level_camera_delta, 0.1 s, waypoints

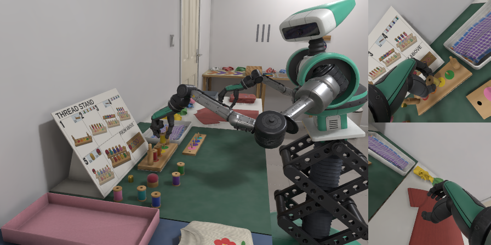R 241 383 1586, -26 96 7, -93 -27 26, 47, tips 14 16 124, 21 78 125, 4 78 125, -13 78 122, -28 80 110. L -82 399 1107, -3 100 1, 92 3 -39, 18, tips 15 -29 124, 23 -63 125, 7 -62 125, -10 -42 56, -22 -41 51. Base. Camera 496, 0 30 95, 100 -1 0

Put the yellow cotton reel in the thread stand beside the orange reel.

R500500500500500500500t500500500i500500500r500501500l500500500 L493507506500499500486t501475492i498513495m499512495r500500500l501500500 B500499500
